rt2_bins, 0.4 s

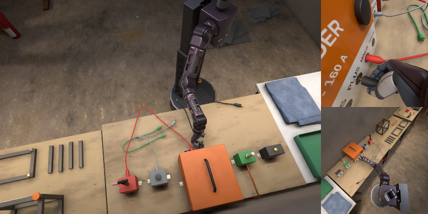R 507 -564 902, 75 9 -66, -41 -71 -57, 17, tips 12 26 104, 20 56 106, 5 54 105, -8 36 47, -18 35 42. Base. Camera 593 -932 2123, -35 27 -90, 66 75 -3

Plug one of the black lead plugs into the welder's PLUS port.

0 131 127 128 128 128 128 250 129 135 124 127 124 127 128 124 126 128 128 129 128 128 128 128 128 128
